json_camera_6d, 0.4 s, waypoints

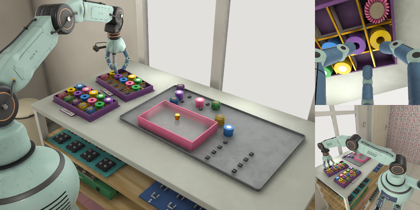R -187 -171 1590, 2 85 53, 9 -52 85, 44, tips 0 -30 146, 26 15 147, -26 15 147. Base. Camera 737, -2 -86 -52
{"arm": {"position": [-0.187, -0.171, 1.590], "rotation": [-0.996, -0.030, 0.083, 0.086, -0.525, 0.847], "gripper": 0.044, "thumb": [0.000, -0.030, 0.146], "index": [0.026, 0.015, 0.147], "middle": [-0.026, 0.015, 0.147]}, "base": [0.000, 0.000, 0.000]}

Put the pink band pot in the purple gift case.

{"arm": {"position": [-0.046, -0.131, 1.515], "rotation": [-0.996, -0.031, 0.082, 0.086, -0.524, 0.847], "gripper": 0.043, "thumb": [0.000, -0.030, 0.146], "index": [0.026, 0.014, 0.147], "middle": [-0.026, 0.015, 0.147]}, "base": [0.000, 0.000, 0.000]}
